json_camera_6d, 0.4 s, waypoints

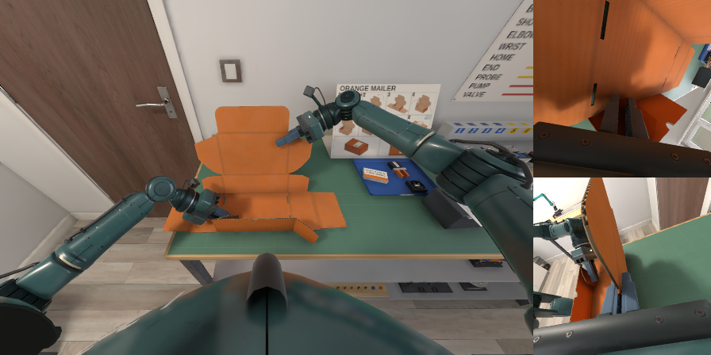R 40 -109 541, -87 41 28, -2 -58 81, 3. L -115 130 546, 70 50 51, 71 -51 -48, 11. Base. Head 0 45. Camera 1354, 0 -71 -71
{"right": {"position": [0.040, -0.109, 0.541], "rotation": [-0.496, -0.700, -0.513, -0.019, -0.582, 0.813], "gripper": 0.003}, "left": {"position": [-0.115, 0.130, 0.546], "rotation": [-0.024, -0.701, 0.712, 0.712, -0.512, -0.481], "gripper": 0.011}, "base": [0.000, 0.000, 0.000], "head": [0.001, 0.785]}

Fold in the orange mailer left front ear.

{"right": {"position": [0.040, -0.096, 0.550], "rotation": [-0.509, -0.704, -0.494, -0.020, -0.565, 0.825], "gripper": 0.000}, "left": {"position": [-0.113, 0.132, 0.546], "rotation": [-0.023, -0.700, 0.714, 0.711, -0.514, -0.481], "gripper": 0.012}, "base": [0.000, 0.000, 0.000], "head": [0.002, 0.784]}
